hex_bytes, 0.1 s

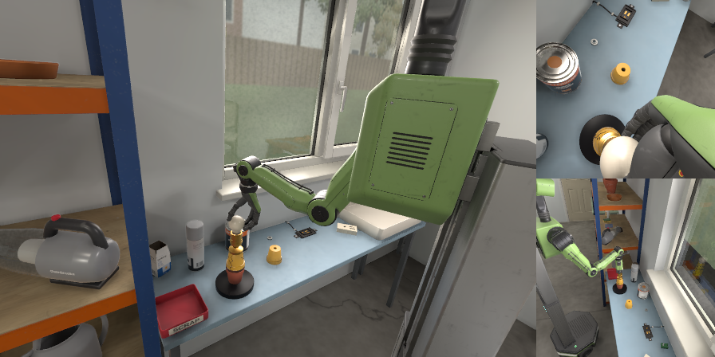R -78 518 863, -53 81 -24, 73 58 36, 53, tips 16 12 124, 21 80 125, 4 80 125, -12 75 122. Base. Camera 812, 3 36 93, 100 -7 0

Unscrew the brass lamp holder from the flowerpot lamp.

8088037FF7D06866039C2800800800800800800800800800800800800800800800
